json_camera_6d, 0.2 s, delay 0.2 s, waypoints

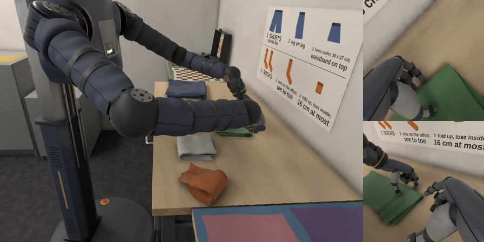R 207 8 843, -28 32 90, 91 -21 36, 57, tips 15 -2 124, 15 96 125, 7 43 74, -10 41 66, -21 39 59. L 273 19 1028, -17 93 33, -96 -22 14, 32, tips 15 -14 124, 15 -79 125, 6 -44 74, -10 -40 66, -21 -39 59. Base. Camera 624, 4 -89 -45
{"right": {"position": [0.207, 0.008, 0.843], "rotation": [-0.302, -0.923, 0.237, 0.911, -0.206, 0.358], "gripper": 0.057, "thumb": [0.015, -0.002, 0.124], "index": [0.015, 0.096, 0.125], "middle": [0.007, 0.043, 0.074], "ring": [-0.010, 0.041, 0.066], "little": [-0.021, 0.039, 0.059]}, "left": {"position": [0.273, 0.019, 1.028], "rotation": [-0.205, 0.298, -0.932, -0.964, -0.225, 0.141], "gripper": 0.032, "thumb": [0.015, -0.014, 0.124], "index": [0.015, -0.079, 0.125], "middle": [0.006, -0.044, 0.074], "ring": [-0.010, -0.040, 0.066], "little": [-0.021, -0.039, 0.059]}, "base": [0.000, 0.000, 0.000]}

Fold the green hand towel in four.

{"right": {"position": [0.208, 0.008, 0.843], "rotation": [-0.312, -0.920, 0.239, 0.907, -0.213, 0.363], "gripper": 0.057, "thumb": [0.015, -0.003, 0.124], "index": [0.015, 0.096, 0.125], "middle": [0.007, 0.043, 0.074], "ring": [-0.010, 0.041, 0.066], "little": [-0.021, 0.039, 0.059]}, "left": {"position": [0.271, 0.020, 1.029], "rotation": [-0.206, 0.299, -0.932, -0.964, -0.226, 0.141], "gripper": 0.024, "thumb": [0.015, -0.019, 0.124], "index": [0.015, -0.073, 0.126], "middle": [0.006, -0.044, 0.073], "ring": [-0.010, -0.040, 0.065], "little": [-0.021, -0.039, 0.059]}, "base": [0.000, 0.000, 0.000]}
